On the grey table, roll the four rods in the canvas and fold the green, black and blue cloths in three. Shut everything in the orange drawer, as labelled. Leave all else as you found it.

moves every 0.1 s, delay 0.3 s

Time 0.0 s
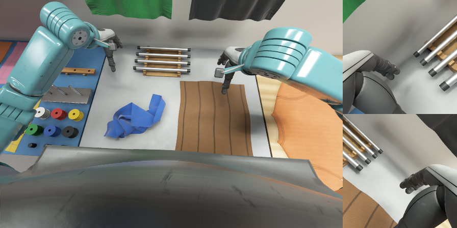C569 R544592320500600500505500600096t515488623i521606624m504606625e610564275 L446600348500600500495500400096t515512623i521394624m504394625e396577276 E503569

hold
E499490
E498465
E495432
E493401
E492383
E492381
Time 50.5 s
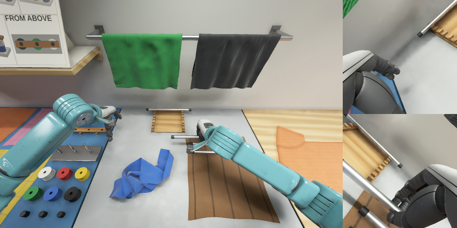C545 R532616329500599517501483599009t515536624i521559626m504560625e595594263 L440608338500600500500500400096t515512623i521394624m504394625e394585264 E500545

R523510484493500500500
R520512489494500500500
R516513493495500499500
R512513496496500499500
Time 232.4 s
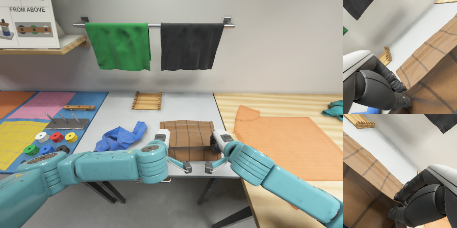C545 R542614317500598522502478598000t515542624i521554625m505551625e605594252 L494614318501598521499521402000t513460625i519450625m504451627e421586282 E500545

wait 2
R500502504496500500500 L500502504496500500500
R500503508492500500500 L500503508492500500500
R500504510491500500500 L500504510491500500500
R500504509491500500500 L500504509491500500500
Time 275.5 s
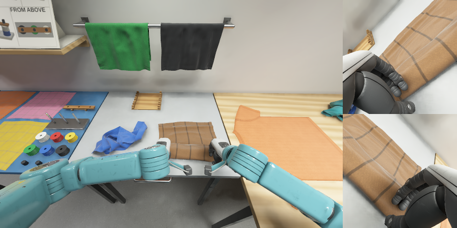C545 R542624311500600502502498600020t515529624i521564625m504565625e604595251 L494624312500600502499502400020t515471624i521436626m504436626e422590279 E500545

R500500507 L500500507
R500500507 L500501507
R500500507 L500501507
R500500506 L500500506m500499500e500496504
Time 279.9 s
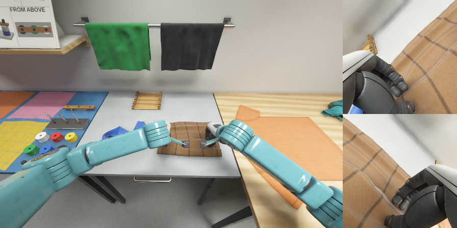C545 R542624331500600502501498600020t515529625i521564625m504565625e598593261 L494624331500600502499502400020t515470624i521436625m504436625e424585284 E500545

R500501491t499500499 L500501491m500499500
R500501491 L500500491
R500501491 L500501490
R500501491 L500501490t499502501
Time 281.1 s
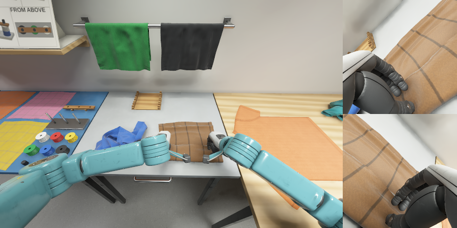C545 R542624319500600502501498600013t515533624i521561625m504563625e602595254 L494624320500600502499502400020t515470625i521436625m504435625e422587281 E500545

R500500493 L500502492
R500500492 L499501492
R500500492t499498501 L500501492
R500501492 L500500492
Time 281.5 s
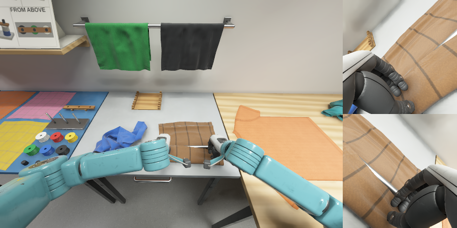C545 R542624315500600502501498600010t516535623i521559625m504561625e603594253 L494624316500600502499502400020t515470625i521436625m504435625e422588280 E500545

R500501492 L500500492t500499500
R500501492 L500500493
R500501493t500499500m500499500 L500500493
R500501496 L500501495m500501500
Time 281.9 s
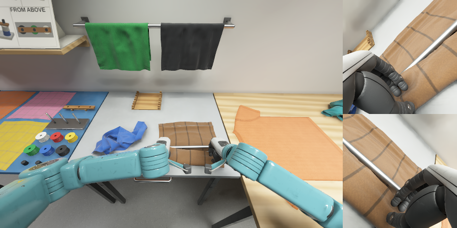C545 R542624312500600502501498600012t515534624i521560625m504562625e604595251 L494624313500600502498502400021t515471625i521436625m504435625e422589279 E500545

hold
L500501500
hold
R500500500
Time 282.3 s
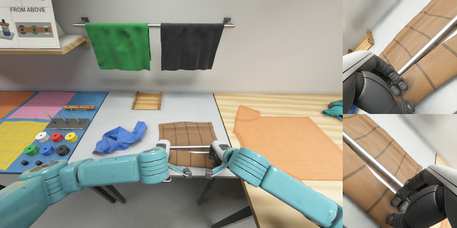C545 R542624309500600502501498600013t515532624i521560625m504561625e605595249 L494624310500600502498502400020t515471625i521436625m504435625e421590278 E500545

Rm500501500 Lm500499501
R500500501 L500501498
R500500503i500501500 L500501495
R500500505i500502500 L501502494
R499500505 L501502494
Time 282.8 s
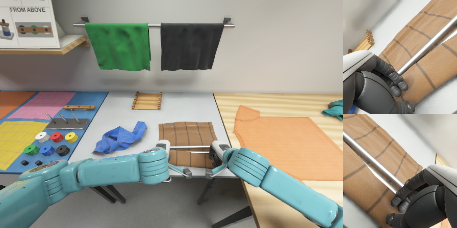C545 R542624309500600502501498600013t515532624i521560625m504561625e605595249 L494624310500600502498502400020t515471625i521436626m504436625e421590278 E500545

R499500504i500503501m500502501 L500502493499499500500
R500498503i500501501 L500498496
R500495502 L500495497
R500493501 L500493498
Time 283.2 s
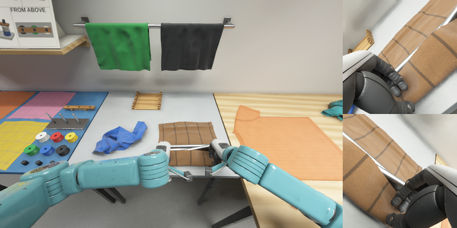C545 R542624311500600502501498600014t515532624i521561625m504561625e604595250 L494624308500600502498502400020t515471625i521436625m504436626e422591277 E500545

R500492503 L500492502m500500499
R500492506t500497500i500502500m500502500 L500492506t500502500i500498500m500499499
R500493510t500491500i500508500m500508500 L500493512t500507500i500493500m500493500e500492508
R500494514t500486500i500513500m500513500 L500494517t500513500i500488500m500488500
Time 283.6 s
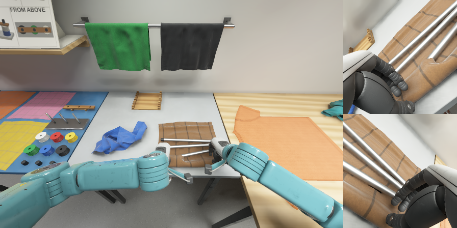C545 R542622312500600502501498600015t515532624i521562626m504562625e604595251 L494622306500600502499502400020t515471625i521436625m504435626e422591277 E500545

R500494518t500483500i500517500m500517500 L500494522499500500500t500516500i500485500m500485500
R500495521t500487500m500513500 L501495525m500489500
R500496522 L501495527
R501496523 L500496527
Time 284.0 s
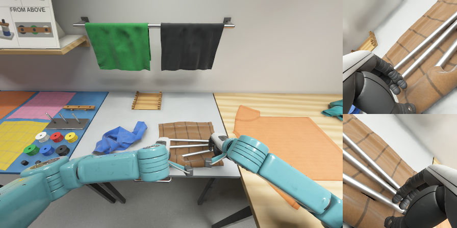C545 R542619316500600502501498600029t515525624i521569626m504569625e602594255 L494619311500600502499502400033t515477625i521429626m504429625e422588280 E500545

R501497523 L500497527
R500498523500500499500 L500499527
R500501524 L500501527e502492507
R500504525500500500500 L500504527e502492507
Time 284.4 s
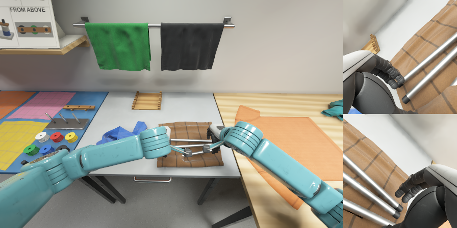C545 R542617325500600501501499600054t515512624i521581626m504582625e600593260 L494617322500600501499501400055t515488625i521419625m504418625e424585283 E500545

R501506526 L500506527
R501507526 L500507527
R500507527e492494512 L500508527
R500508527 L500508527
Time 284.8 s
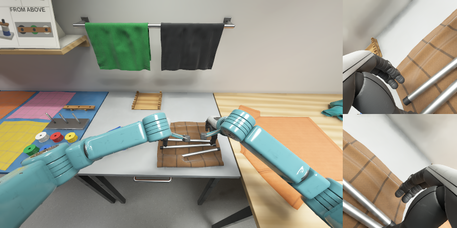C545 R542617335501600501501499600055t515512624i521581626m504582625e596591266 L494618334500600500499500400055t515488625i521419625m504418625e425582286 E500545

R501508527 L501508527
R500508525 L501508526
R500504516 L500505517
R500501506
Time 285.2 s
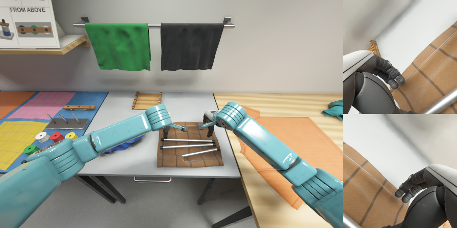C545 R543621347501600501501499600055t515512624i521581626m504582625e592589271 L494621346500600500499500400055t515488625i521419625m504418625e429580288 E500545

hold
hold
R500497486500499500500t500503500i500498500m500498500
R501494473499497500500t500509500i500492500m500492500
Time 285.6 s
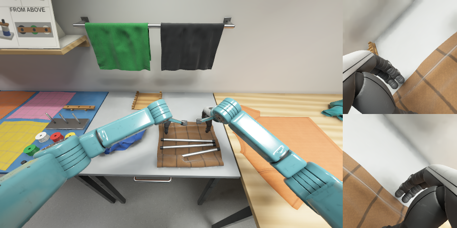C545 R543623354500600501501499600055t515512624i521581626m504582625e589588274 L495623353500600500499500400055t515488625i521419625m504418625e432579289 E500545

R502492467499495500500t500513500i500488500m500488500
R502492468499495500500t500511500i500487500m500488500
R501494470499496500500t500509500i500494500m500493500
R500496471499496500500t500502500i500495500m500495500
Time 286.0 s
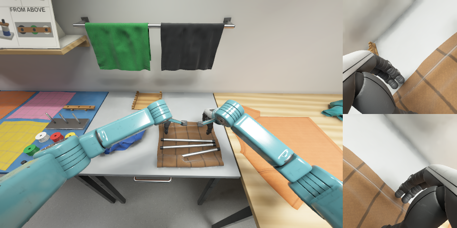C545 R543621349500600501499499600049t515515624i521579626m504579625e592589271 L495623353500600501499501400055t515488625i521419625m504418625e432579289 E500545

R499498474499495501500t500503500m500497500
R499500478500495501500t500501500i500497500m500499500e513498489
R499502481500495500500t501506499i500495499m500498500
R498504482499495500500t500501500i500499500m500499500
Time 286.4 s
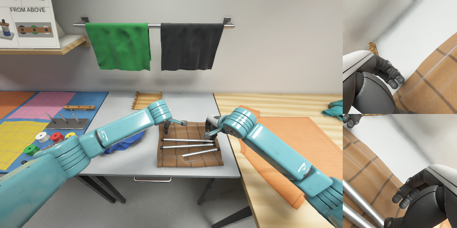C545 R543619335500600500492500600026t515526624i521567626m504568625e599590265 L495623353500600501499501400055t515488625i521419625m504418625e432579289 E500545

R498506485499494500500i500501500
R499506488500495500500
R499507491500497500500
R500508494
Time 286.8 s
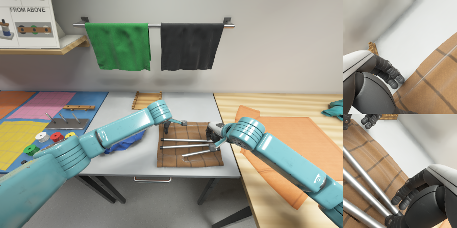C545 R542619327500600500485500599019t516529624i521563625m504565625e603590260 L495623353500600501499501400055t515488625i521419625m504418625e432579289 E500545

R500509497
R500510499
R500510500
R500510500
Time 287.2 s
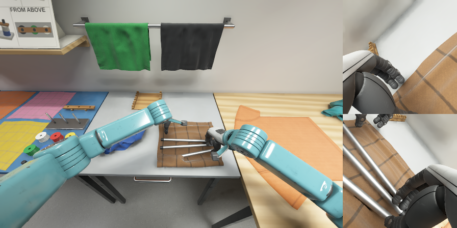C545 R542622322500600500480500598022t515528624i521565626m504565625e605591257 L495623353500600501499501400055t515488625i521419625m504418625e432579289 E500545

R500506500
hold
R500502500m500502501
hold
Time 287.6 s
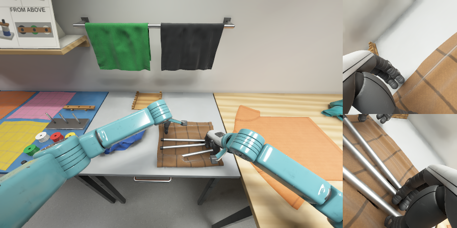C545 R542626322500600500480500598022t515528624i521565626m504564625e605592255 L495623353500600501499501400055t515488625i521419625m504418625e432579289 E500545

Rt500503500i500496500m500499501
Rt500505500i500494500m500496501
Ri500494500m500496500
Rt500504500m500496500
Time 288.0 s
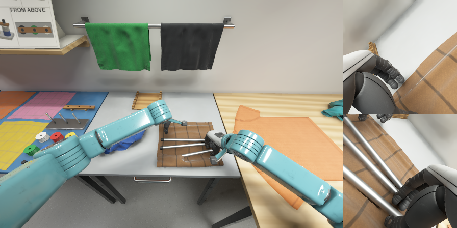C545 R542627322500600501480499598021t515528624i521565626m504564625e605592255 L495623353500600501499501400055t515488625i521419625m504418625e432579289 E500545

Ri500498500m500499500
Rt500505498i500496498
Rt501507498i500494498m500499499
hold
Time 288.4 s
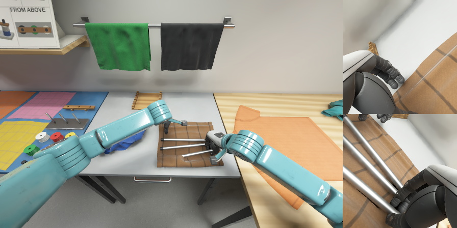C545 R542627322500600501480499598012t515532625i521559626m504559625e605592255 L495623353500600501499501400055t515488625i521419625m504418625e432579289 E500545

Rt500507498m500498499
hold
Rm500498500
hold
